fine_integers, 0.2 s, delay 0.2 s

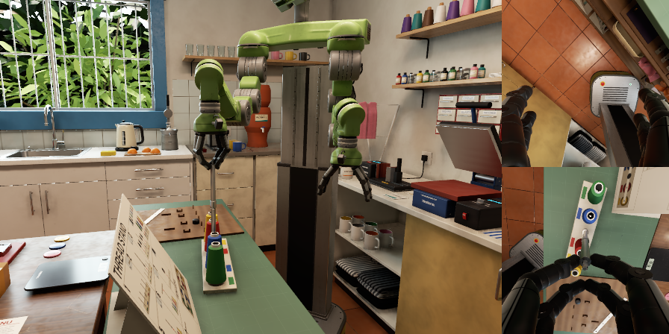R 615 -48 311, 0 0 -100, 81 -58 0, 10, tips 18 -13 146, 18 13 146, -18 5 146, -18 -7 146. L 358 288 207, 0 0 -100, 0 -100 0, 126, tips 18 74 147, 18 -74 147, -18 -74 147, -18 74 147. Base. Camera 1414 523 484, -86 -47 -18, -48 88 1
61482,-4807,31062,-27921,-14352,-43,967,1780,-1254,14635,1842,1314,14613,-1842,503,14615,-1842,-675,14595,35787,28784,20729,-31406,9,13,12610,1842,7400,14657,1842,-7409,14653,-1842,-7409,14653,-1842,7408,14653,0,0,0

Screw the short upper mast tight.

62447,-5066,30916,-22742,-21620,9,1549,1775,-1513,14638,1842,1578,14626,-1842,767,14642,-1842,-938,14621,35805,28835,20707,-31416,9,20,12610,1843,7402,14656,1842,-7410,14652,-1842,-7410,14652,-1842,7410,14652,2,8,0
